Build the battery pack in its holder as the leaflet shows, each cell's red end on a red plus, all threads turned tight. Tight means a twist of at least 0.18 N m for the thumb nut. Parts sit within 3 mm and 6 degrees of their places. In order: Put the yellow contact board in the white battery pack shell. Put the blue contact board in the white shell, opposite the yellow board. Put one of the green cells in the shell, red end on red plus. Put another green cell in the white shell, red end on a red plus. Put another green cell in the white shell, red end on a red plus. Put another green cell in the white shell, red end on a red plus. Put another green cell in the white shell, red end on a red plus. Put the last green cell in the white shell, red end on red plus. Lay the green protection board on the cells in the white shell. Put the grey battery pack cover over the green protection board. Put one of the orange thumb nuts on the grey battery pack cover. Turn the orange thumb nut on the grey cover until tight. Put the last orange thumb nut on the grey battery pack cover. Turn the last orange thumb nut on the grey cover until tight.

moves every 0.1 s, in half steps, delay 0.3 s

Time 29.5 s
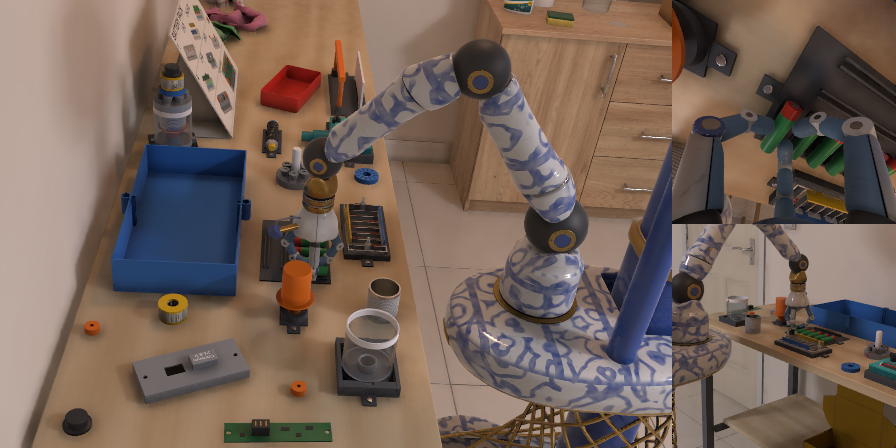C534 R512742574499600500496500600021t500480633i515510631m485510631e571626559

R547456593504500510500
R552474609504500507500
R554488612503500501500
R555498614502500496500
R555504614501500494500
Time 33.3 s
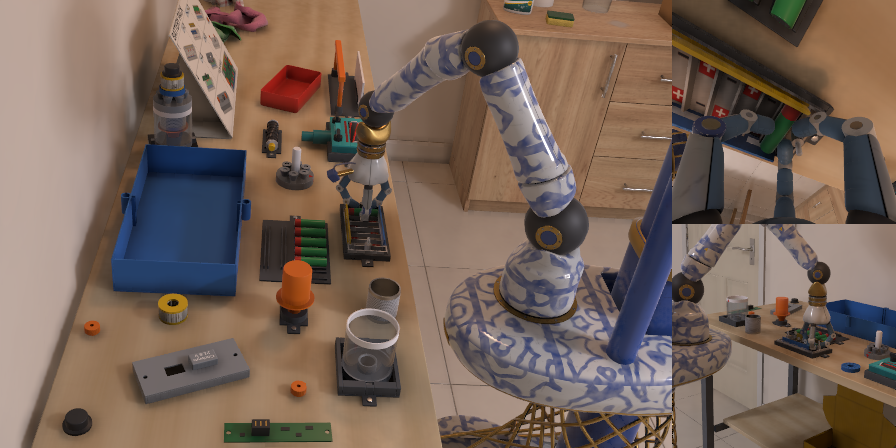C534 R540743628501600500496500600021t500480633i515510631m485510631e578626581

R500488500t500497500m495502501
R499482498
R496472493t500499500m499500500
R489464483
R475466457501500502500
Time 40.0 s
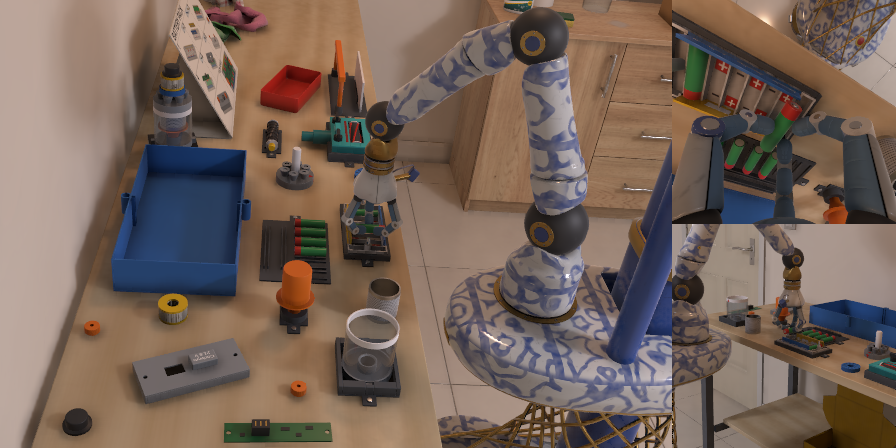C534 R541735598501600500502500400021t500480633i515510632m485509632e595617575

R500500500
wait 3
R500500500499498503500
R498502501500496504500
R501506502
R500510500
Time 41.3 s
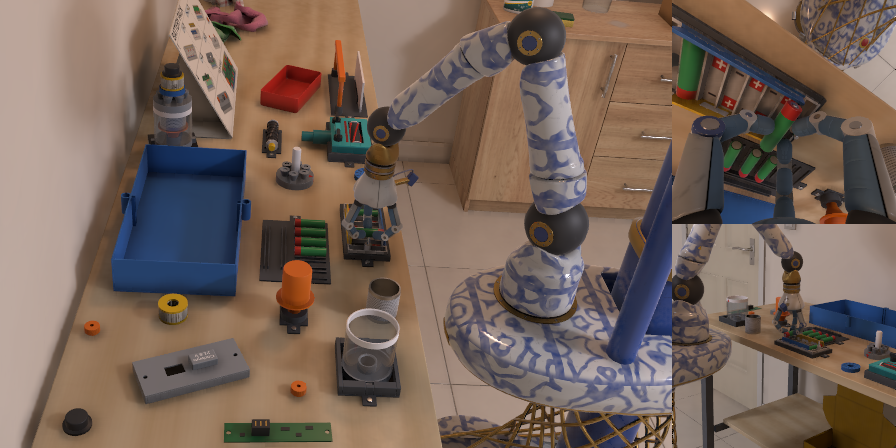C534 R541738598499600500505500400021t500480633i515510632m485509632e594617576

R500510500
R500512500
R500512500
R500510500
hold
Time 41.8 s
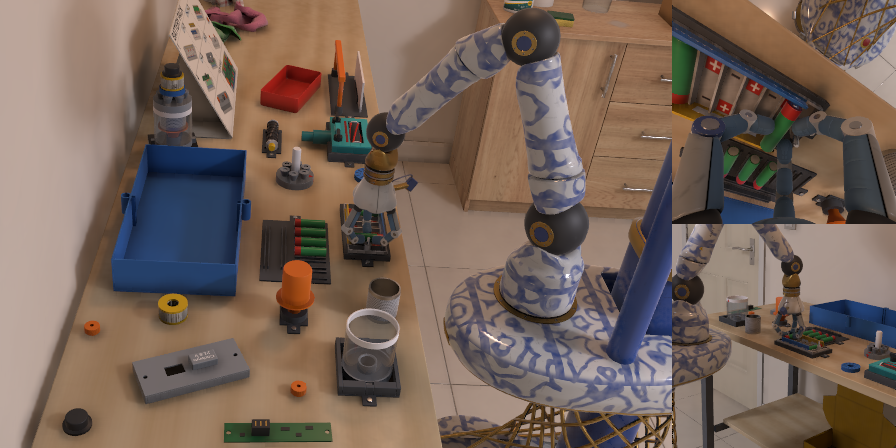C534 R541741598499600500505500400021t500480633i515510632m485509632e592618577

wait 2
Rt500503498i500498499m499498499
R501496502t500501500i500499500m500499500
R501492502t500499500i501500500m499500500
R500490500t500498500i502501500m499501500
R499488498t500497500m498501500
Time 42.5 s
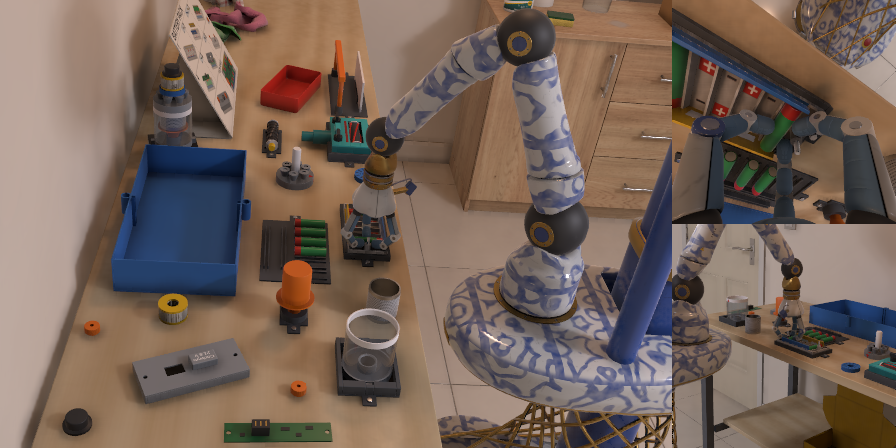C534 R540743598499600500505500400021t500480633i515510632m485509632e591619578

R500484500i504502500m496502500
R495476503
R484470508
R461472520
R438478532
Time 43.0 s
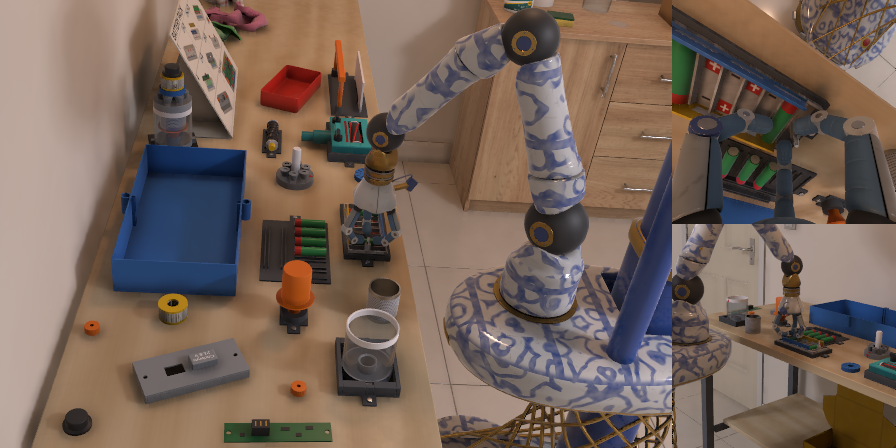C534 R541740598498600500505501400026t500477633i517510632m483510632e593618577

R417488541499500498500
R408496546
R413504546500502500500
R425512538
R444518528i501500501
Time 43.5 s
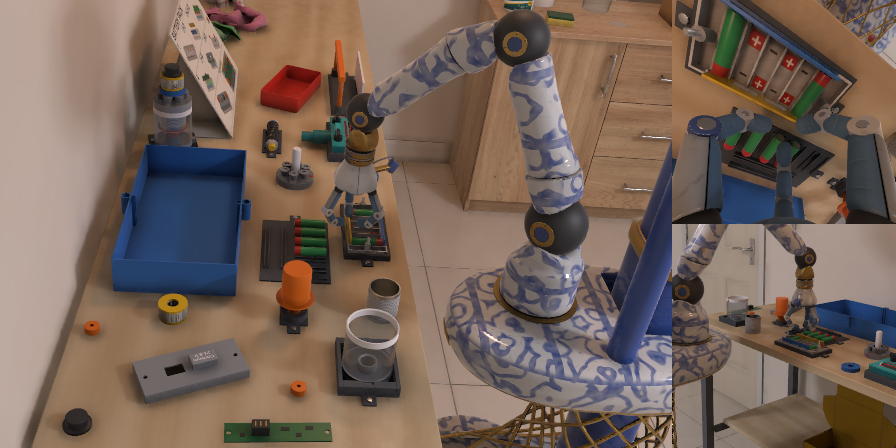C534 R528734604499600500505500400030t500477633i520512632m480511632e588621581

R466524517
R484520508
R495516503
hold
R500504500
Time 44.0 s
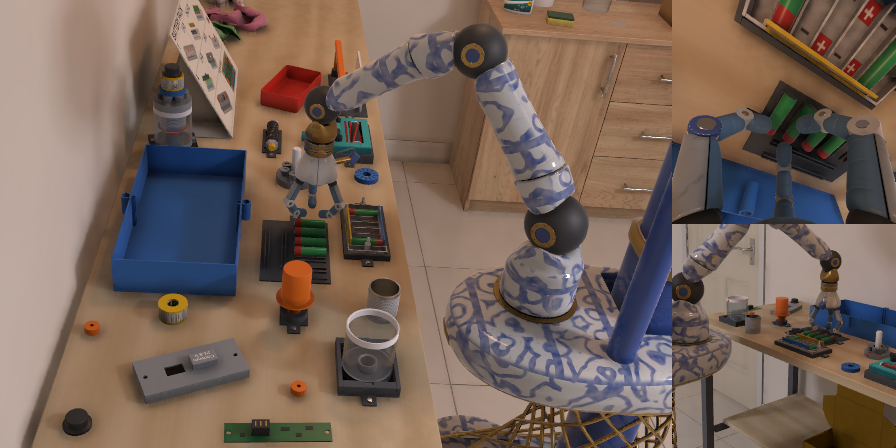C534 R511737613500600500504500400030t500477633i520512633m480511632e575631589

R500502500
hold
hold
hold
R504508500
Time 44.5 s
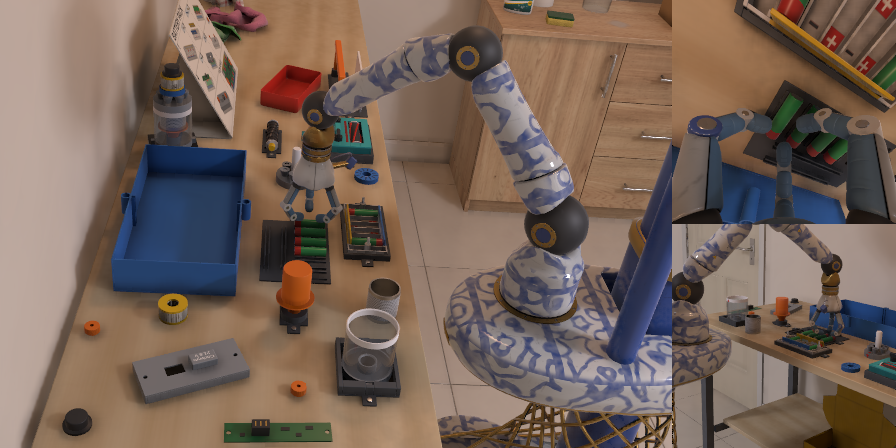C534 R510740614499600500504500400030t500477633i520512633m480511632e574632590

R507516500499500498500
R506520501
R501520502
R500514500
R500510500
hold
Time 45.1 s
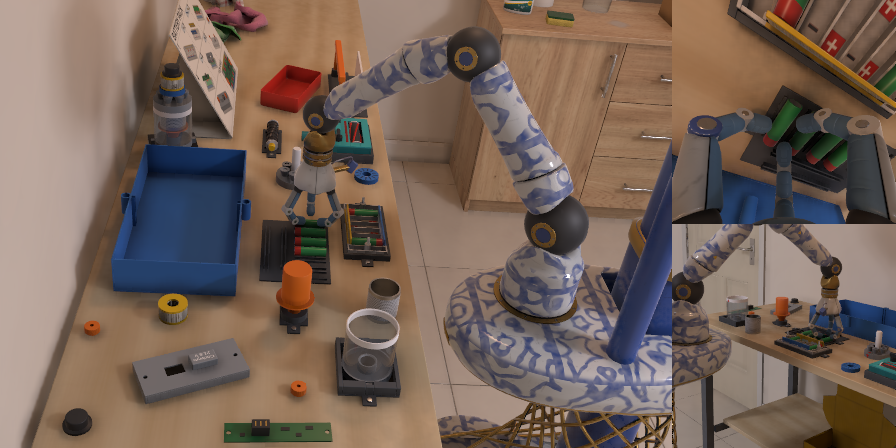C534 R511743614500600500504500400030t500477633i520512633m480511632e573633591

Rm499500501
hold
hold
Rt500505500i495498500m504498500
hold
Rt500505500i495497500m505497500
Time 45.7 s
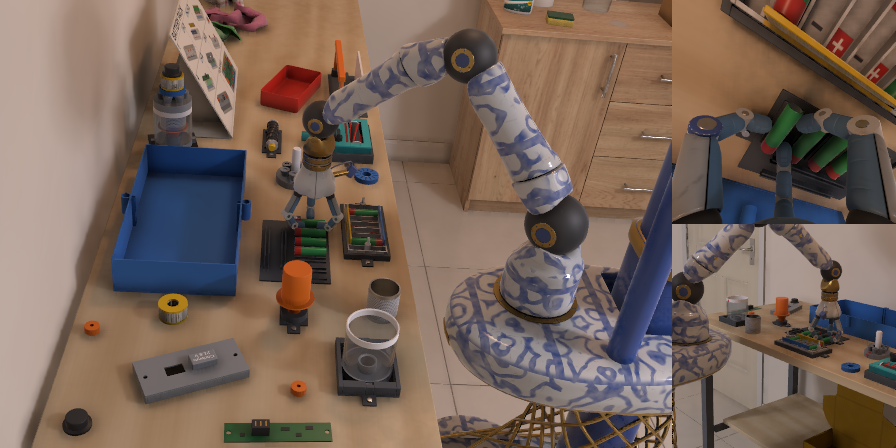C534 R511745614500600500504500400031t500477633i520512633m480511633e572634591

Rt500500499i498498498m502498498
Rt500502498i496497497m505497497
Ri496497496
Rt500503498i495497497m505497497
R500498500i496497498
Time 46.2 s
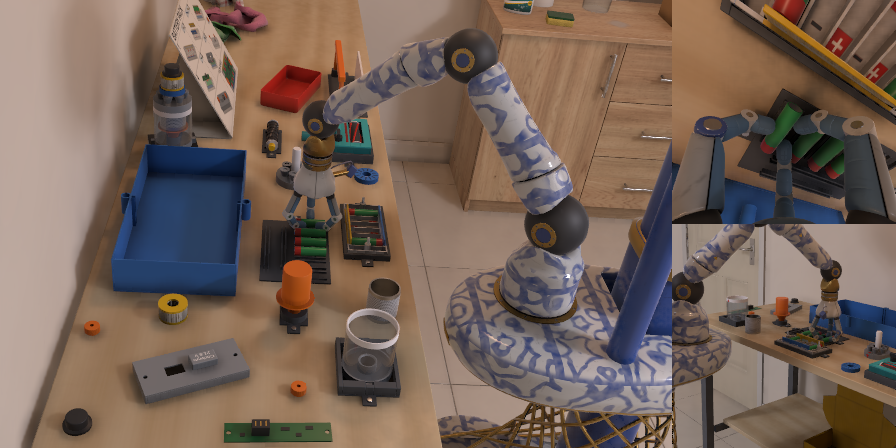C534 R511745614500600500504500400024t500480633i517510633m483510633e572634591

R500488500
R500472500
R511452498496500500500
R528434492488500500500
R555438482480500498500
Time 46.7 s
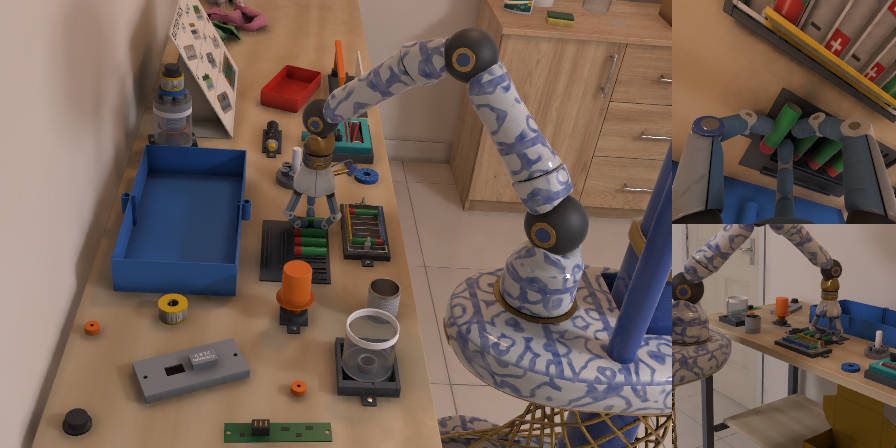C534 R511743614500600500504500400020t500480632i513510631m486510631e572634591

R584460473473500498500
R596482468470500498500
R594496469473500498500
R578510474477500498500
R557518481485500498500
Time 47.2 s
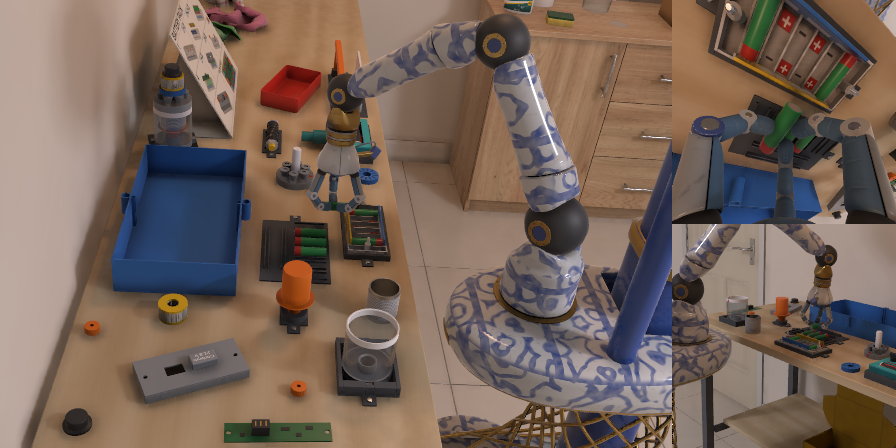C534 R525731609500599484504484401019t500480632i513510631m487510631e584626589

R533520489489500498500
R516516495
R506512498
R502506499
R500504500
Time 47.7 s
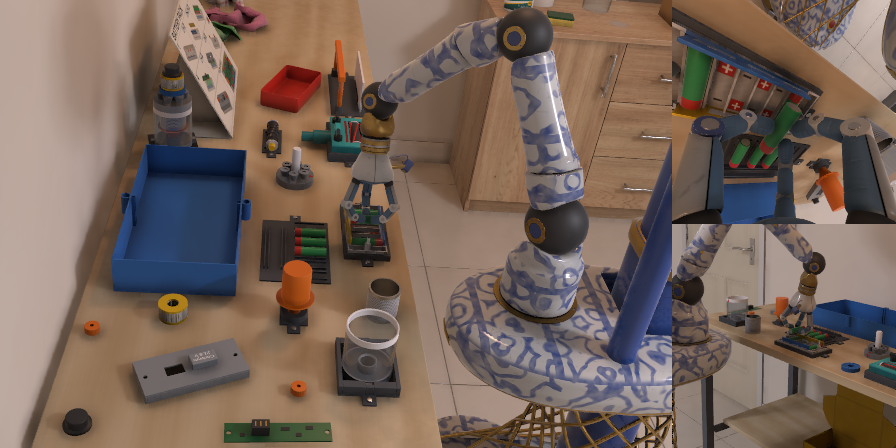C534 R540734603501595469503469405019t500480632i513510631m487510631e594622590

hold
hold
hold
R500502500499500498500
R501506502496498498500
R500510504494498499500
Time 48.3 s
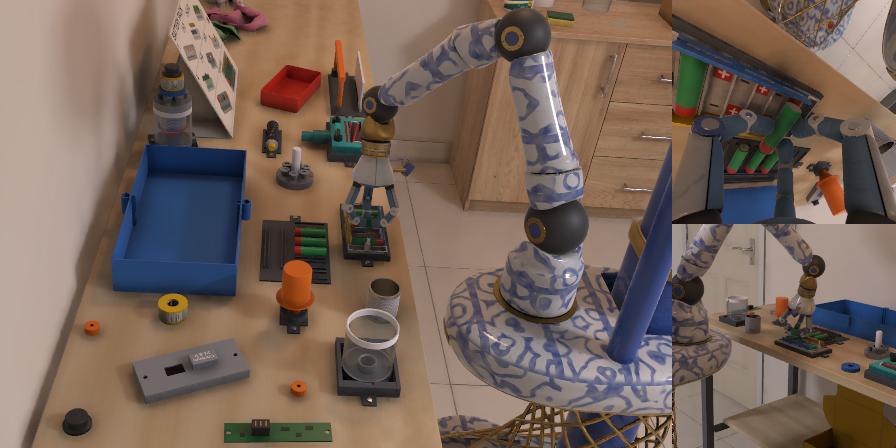C534 R541735603501595469503469405019t500480632i513510631m487510631e593623591

R499510503
R500510500
R502512499
R501512502
R500510500
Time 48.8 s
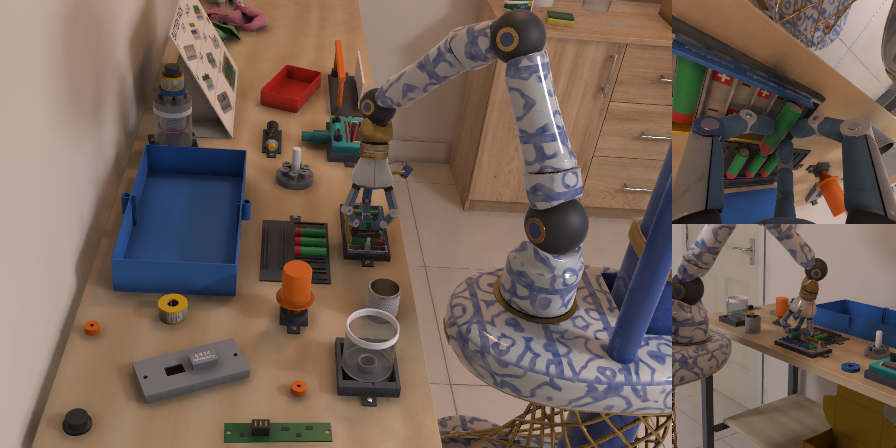C534 R541737603502594466504466406019t500480632i513510631m487510631e592624594

R500510500
R500512500
R500508500
hold
hold
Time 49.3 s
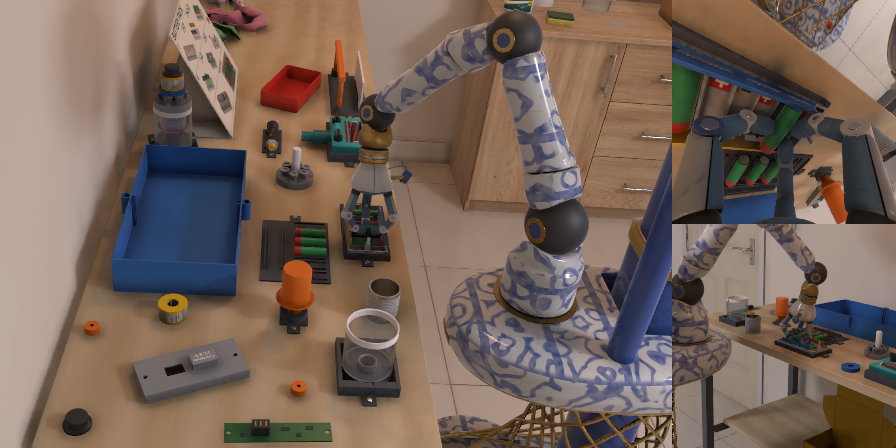C534 R541740603502594466504466406019t500480632i513510631m487510631e591626595

R500500500
hold
Rt500503499i500498499m500498499
R500496500t500500499i503499500m497499500
R500494500t500498500i506501501m494501501
R500492500t500497500i507502501m493502501
R500490500t500497501m495502501
R500486500
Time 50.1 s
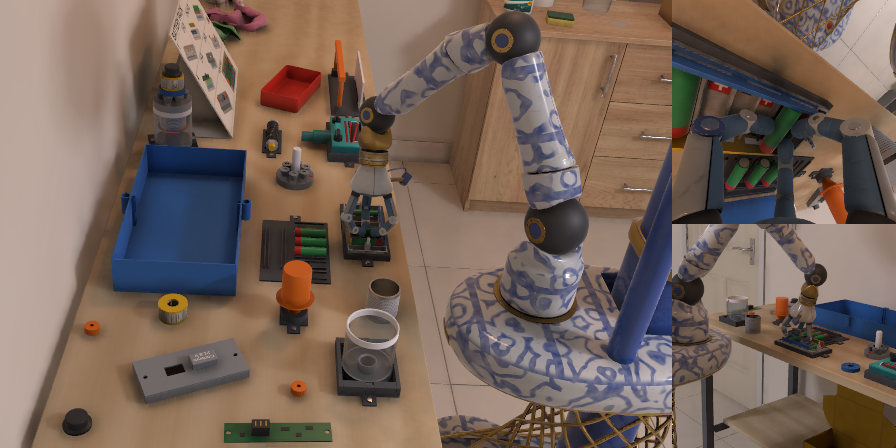C534 R541741603502594467504466406020t500480632i514510631m486510631e590626595

R497480499
R491474501503500501500
R474474500509500499500
R449478501514500500500
R427486501523500502500
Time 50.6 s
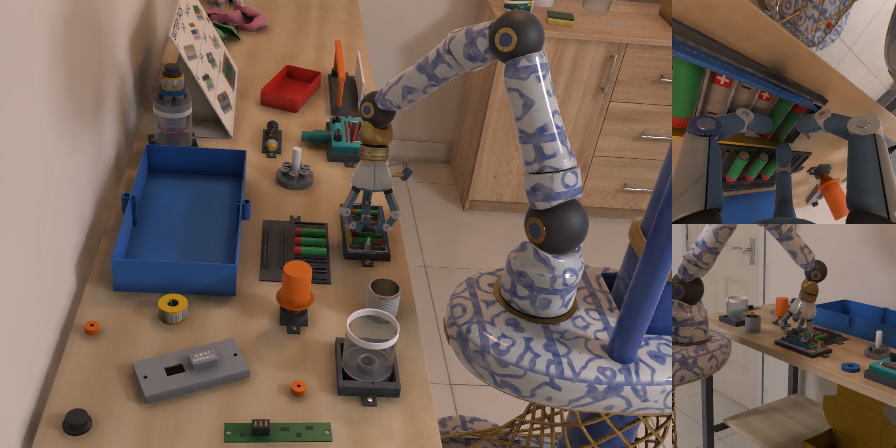C534 R541738603502594467504467406031t500477633i520512632m480511632e592625594

R414494502530500502500
R411504502531500504500
R418512502527500505500
R439520501521500503500
R462526500515500502500
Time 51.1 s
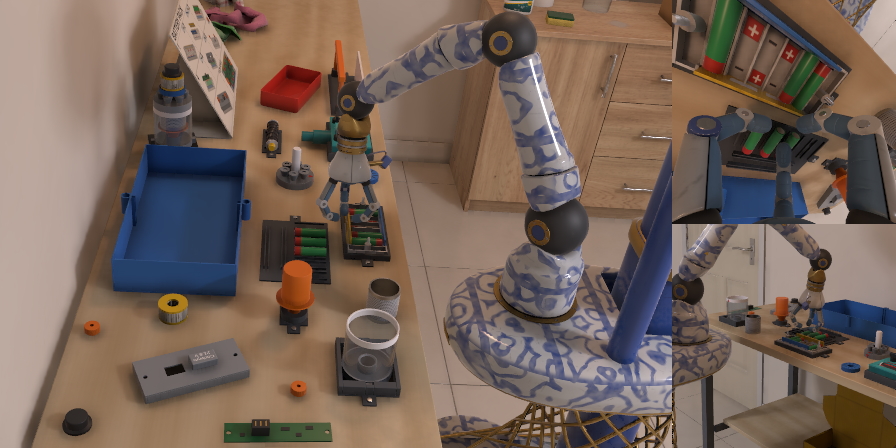C534 R526733604502598483504483402031t500476633i520512632m480511632e586625589

R481524500508500502500
R494518502
R498512501
R500506500
hold
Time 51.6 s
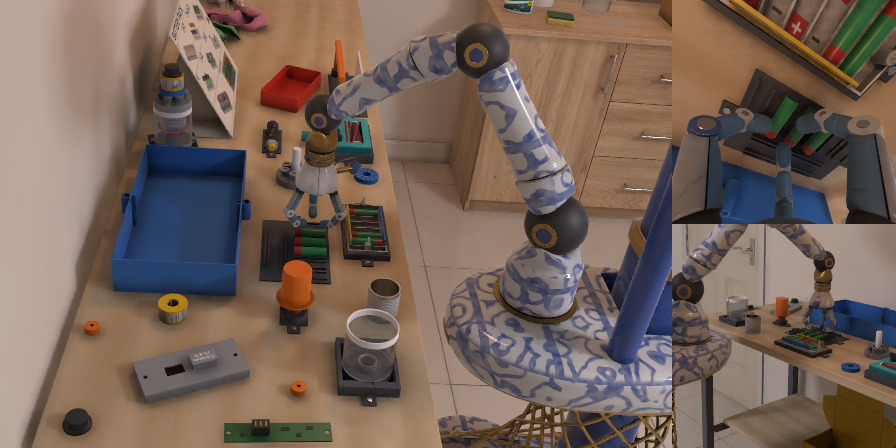C534 R512738605500600499505499400031t500476633i520512632m479511632e575629586

hold
R500510500502502499500
R499518498
R499522498
R502520499
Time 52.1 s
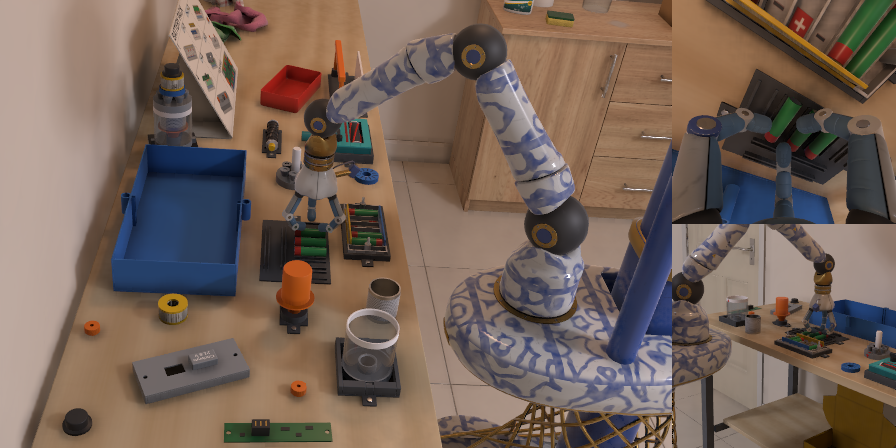C534 R511740606500600500505500400031t500476633i520512632m479511632e574630586

R503514501
R501508502
hold
R500502500
Rm500500501
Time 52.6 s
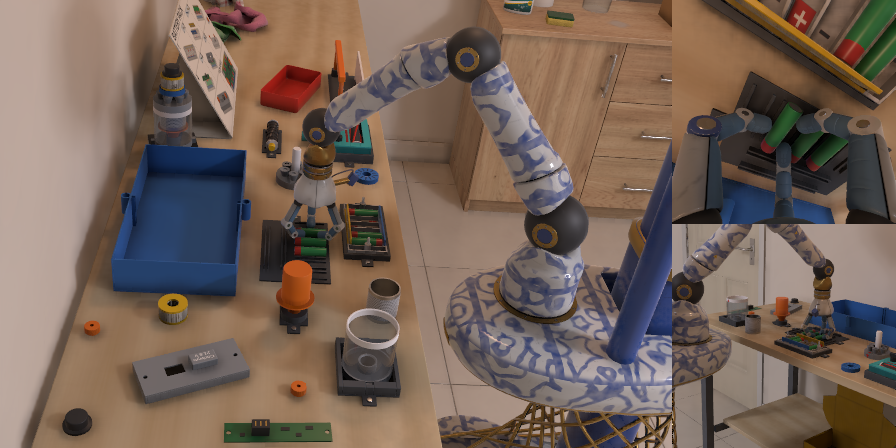C534 R511745605500600500504500400031t500476633i521512632m479511632e572632587

R500502500
Rm500501501
Ri500501501
Rt500505500i496498501m504498501
Ri496498500m504498500
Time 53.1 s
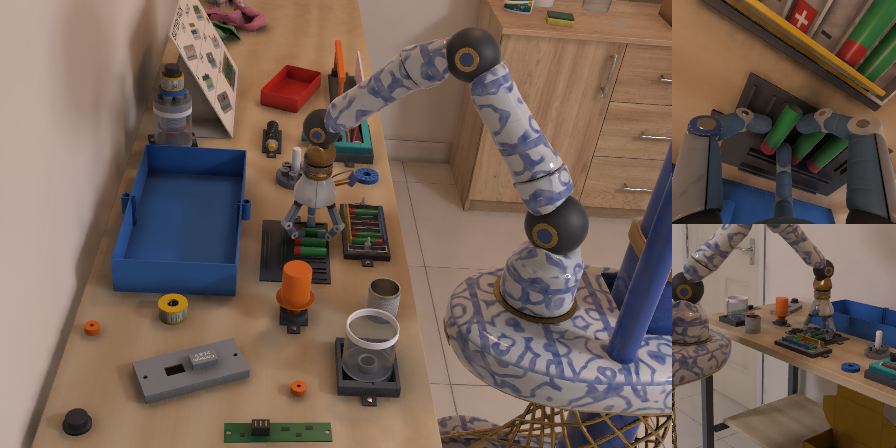C534 R511745606500600500504500400031t500476633i521511632m480511632e572632587

Rt500505500i495498500
Rt500500499i497499498m503499498
Rt500502498i495497497m505497497
hold
R500502500i495497497m505497497
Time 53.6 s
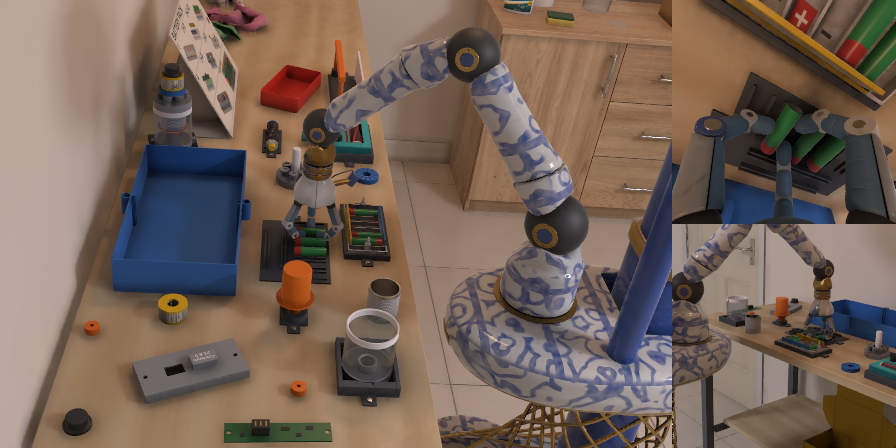C534 R511745606500600500504500400026t500481633i518511633m481511633e572632587

R500500500
R500490500
R500474500500502500500
R501462502503518501500
R506458501504542500500
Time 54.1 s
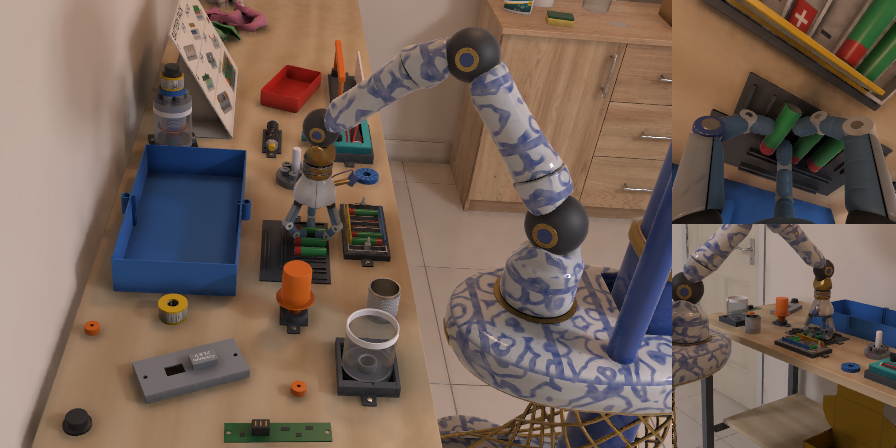C534 R511745605500600500504500400022t500480632i515510631m484510631e572632587

R510462505506562501500
R517466508507576503500
R523472514508582505500
R526480515508584505500
R527486516508584505500
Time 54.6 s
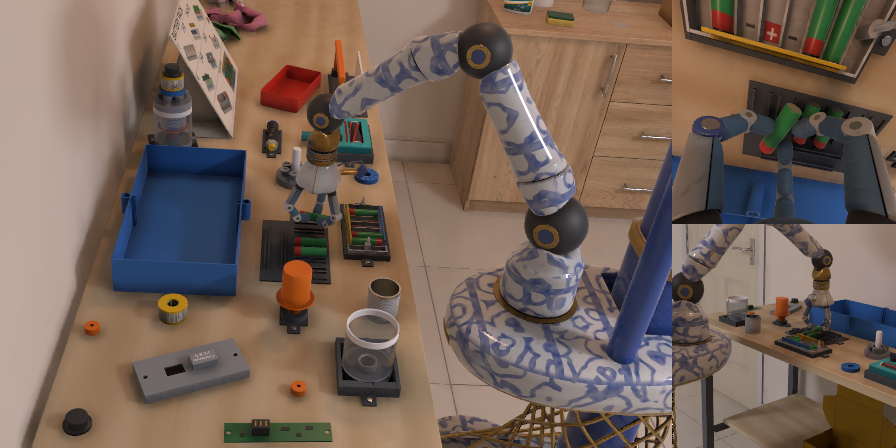C534 R513735607500600504469504405021t500480632i514510631m485510631e576628582

R527490516507584507500
R525492517508584509500
R527494516508584509500
R527496516506582510500
R527498516506582513500
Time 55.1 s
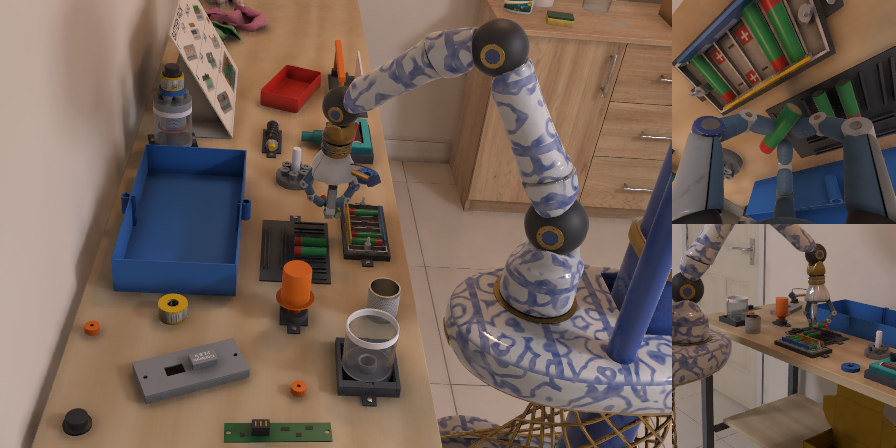C534 R520731611499599512411505454021t500480632i514510631m485510631e580623575

R527498516507582515500
R527500516507584515500
R527500516508584516500
R530502517509582518500
R530502517507582519500
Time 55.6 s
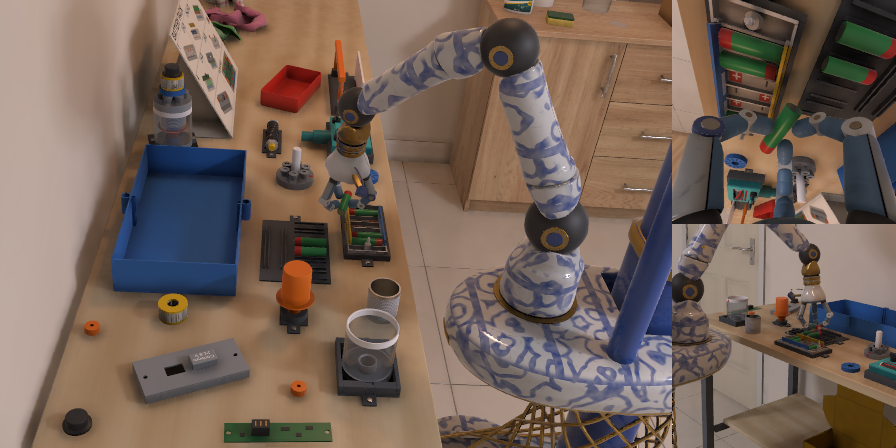C534 R527730615499598519404494528021t500480632i514510631m485510631e583620569

R531504519507582522500
R531506519507578522500
R531510519507568519500
R524512516505556516500
R516514511503542512500
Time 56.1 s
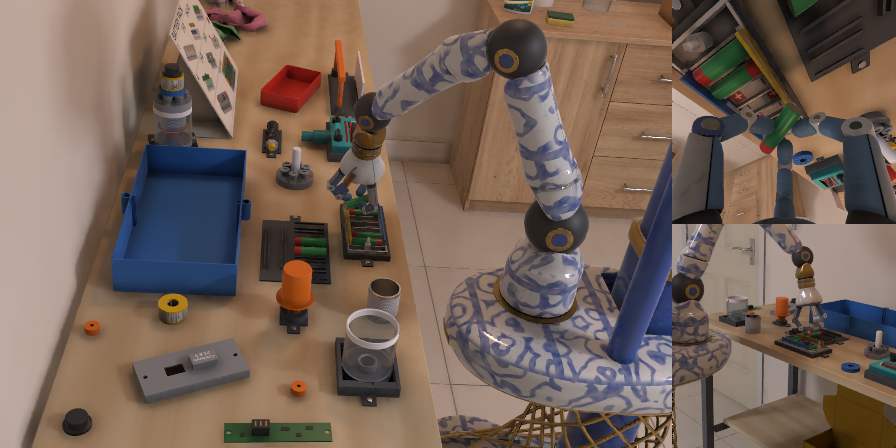C534 R535731620499596527453476585021t500480632i514510631m485510631e585619565

R510514505503530508500
R505510504503518505500
R500508500502508503500
hold
R500502500
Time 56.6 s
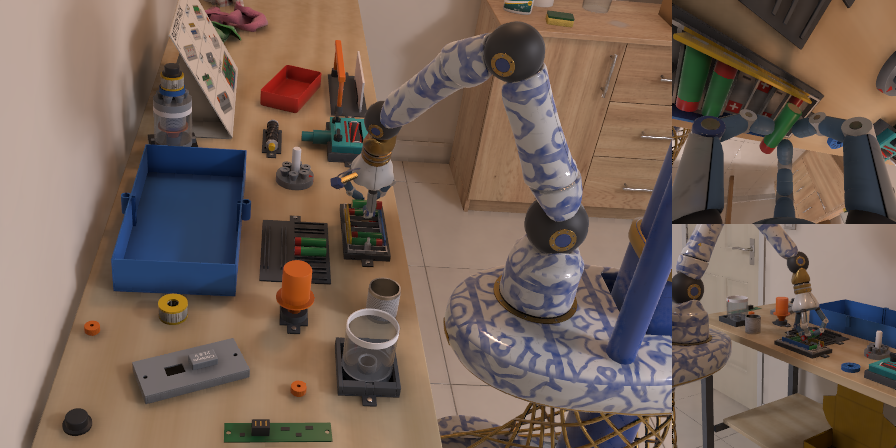C534 R540735623500595531494469595021t500480632i514510631m485510631e583619562

hold
hold
Rt500503498i499497499m501498500
hold
R499502498
R496504498504498495500
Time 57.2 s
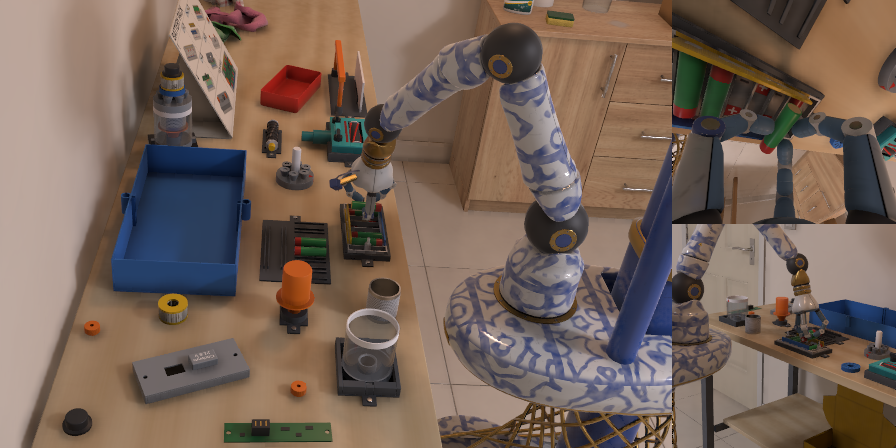C534 R540736623499595532497468595021t500480632i514510631m485510631e582620562

R495508496506496494500
R496510498
R500510500
R500512500
R500512500
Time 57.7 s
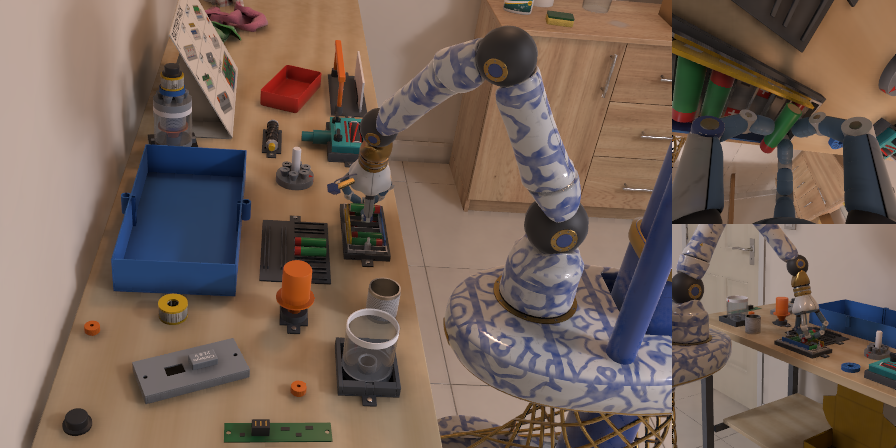C534 R539737623501594534494466594020t500480632i514510631m486510631e580621561

R500512500
R502510499
R500508500
hold
R500500500
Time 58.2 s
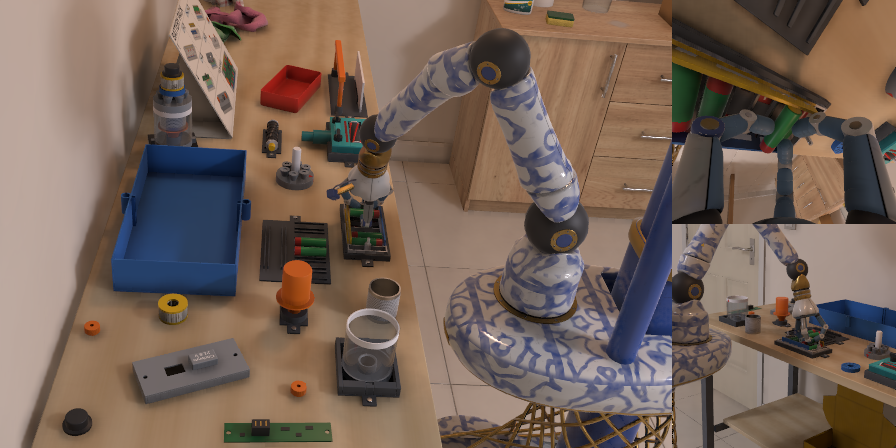C534 R539740623501594534494466594020t500480632i514510631m486510631e578622561

hold
Rt500503499i498498499m501498499
Ri499498499m500498499
R500498500t500500499i502500500m498500500
R500494500t500497500i505501501m495502501
R500490500i506502501m494502501
R500488500t500497501
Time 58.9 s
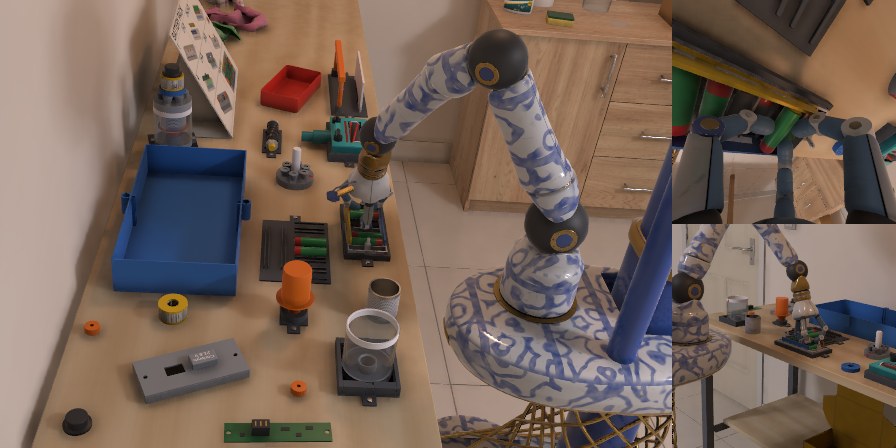C534 R539741623501594534494466594020t500480632i514510631m486510631e577622561

R500486500
R498480497498500501500
R493472493497500499500
R481470477493500500500
R463474457488500500500
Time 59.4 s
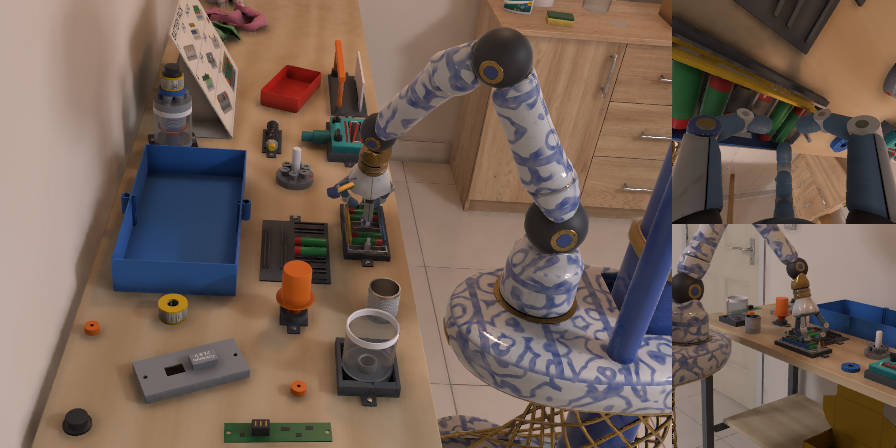C534 R539738623501594534494466594030t500477632i520512632m480512632e579621560

R447482439481500500500
R438488428477502501500
R435496423475502502500
R434504421472500501500
R437512426475500502500
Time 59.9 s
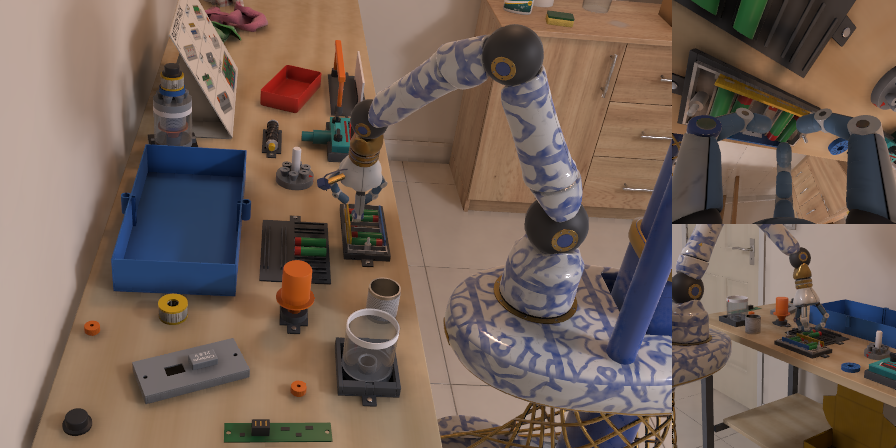C534 R532732614501597526494474596031t500476633i520512632m480512632e582620560

R446520437479500501500
R460528452484500501500
R476534473488502500500
R488528489494502502500
R497520495497500502500
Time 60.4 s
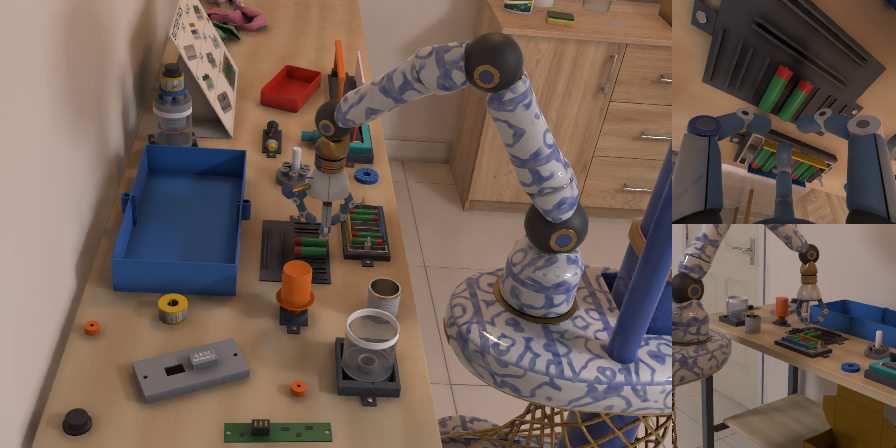C534 R515733594500600505495495600031t500476633i520512632m480512632e574624560

R500512500
R501506502
hold
hold
R500502500
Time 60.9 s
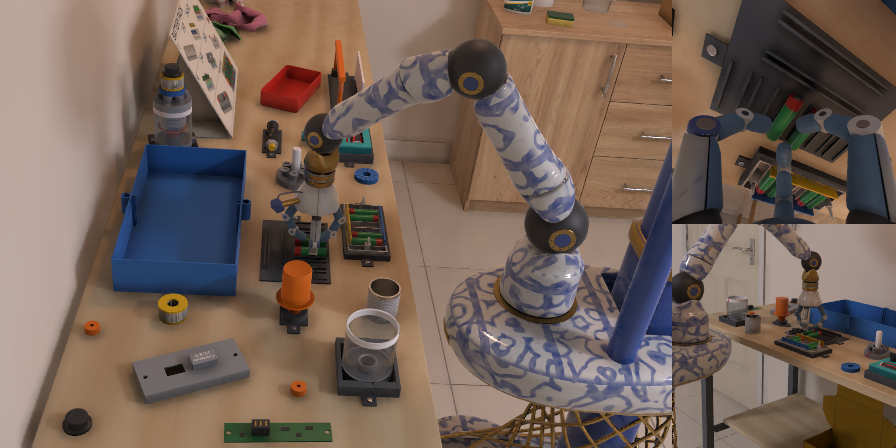C534 R512740590500600500496500600031t500476633i520512632m480512632e569627561

R498508501
R497516502
R497518502
R498518501
R500514500
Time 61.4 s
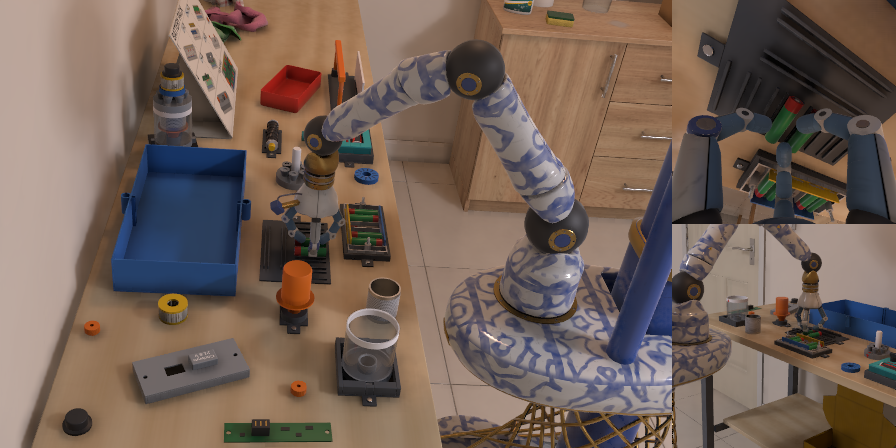C534 R512741590500600500496500600031t500476633i520512632m480512632e569628561

R500508500
R500504500
Rm500501501
hold
R500502500500500500500
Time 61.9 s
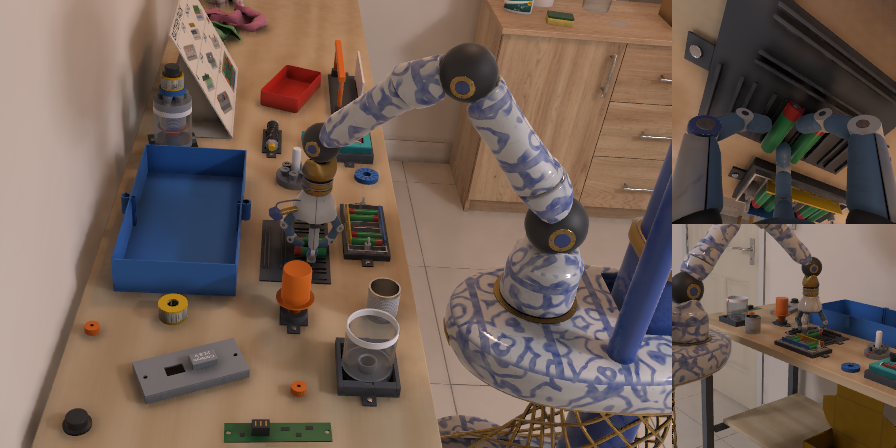C534 R511745591500600500496500600031t500476633i520511632m480511632e566630562

Ri500501501m500502501
Rt500503500i498499501
Rt500505500i496498501m500501501
Rt500505500i495498500
Rt500499500i499500499m501500500
Rt500501498i496498497m505498498
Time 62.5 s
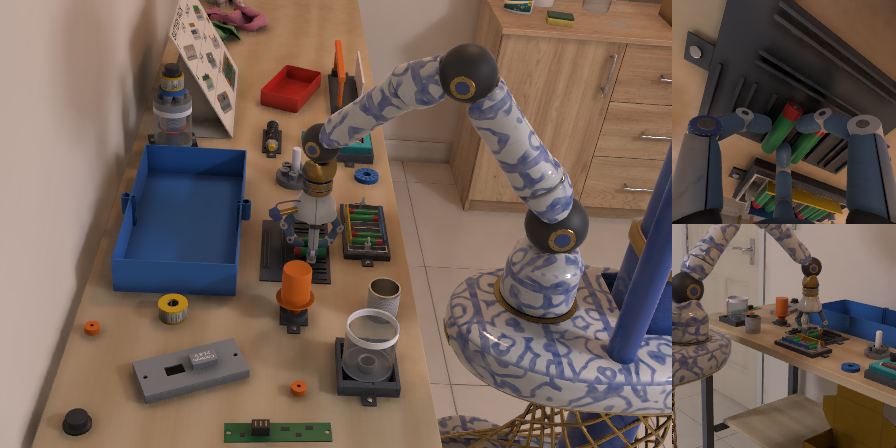C534 R511745590500600500496500600030t500477633i520511633m480511632e566630561

Rt500502498i495497496m506498497
hold
R500500500
R500494500
R500480500500498500500
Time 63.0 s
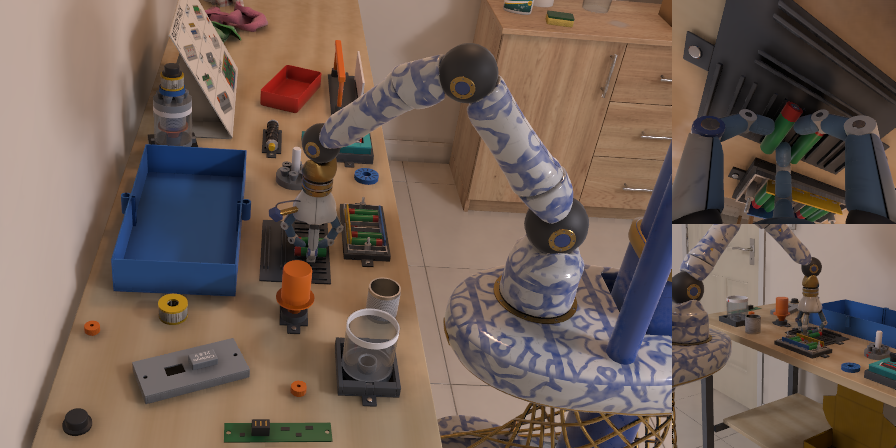C534 R511745591500600500496500600025t500480632i517510632m481510632e566630561

R501466502500490500500
R505458504497466499500
R509458506496440500500
R516462511494422502500
R522466517495412503500
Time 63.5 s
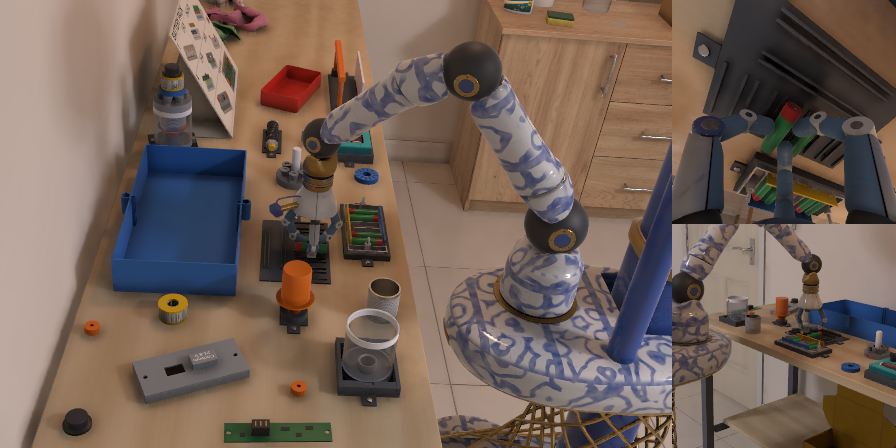C534 R511741591500600500493500600022t500480632i515510631m484510630e568628561

R527474521495408503500
R530482521493406504500
R532490520494406506500
R531492519495408508500
R531494519495408508500
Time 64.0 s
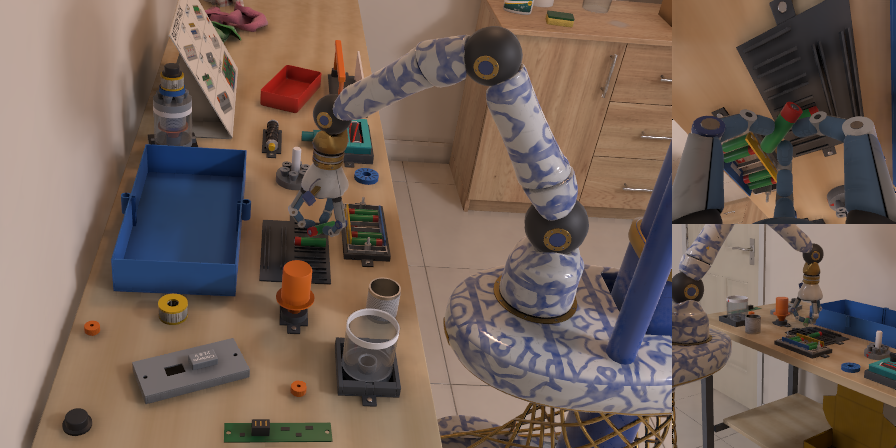C534 R516732594500600495430503571022t500480632i515510631m484510630e577623568

R529498520494408509500
R530498521494406509500
R530500521495406510500
R530500521495408510500
R532502520494408513500
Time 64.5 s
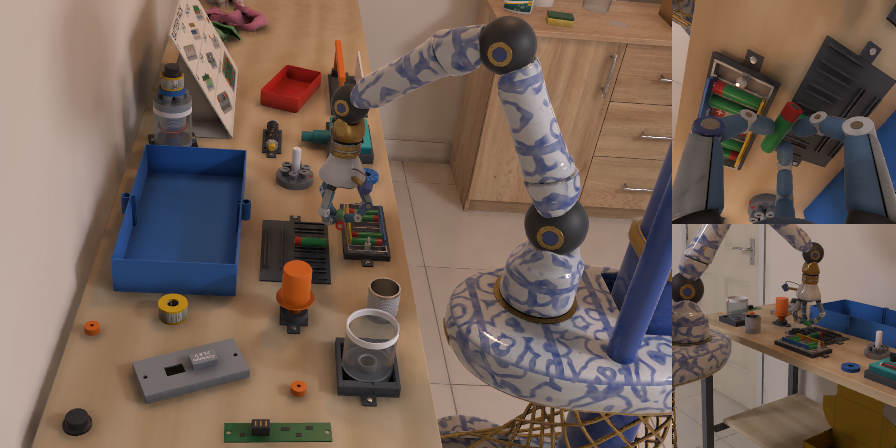C534 R524730599500599489400499494022t500480632i515510631m484510630e583621574

R533504522493408516500
R533504522493410516500
R532506520495418515500
R529510520496428512500
R524514516497444511500
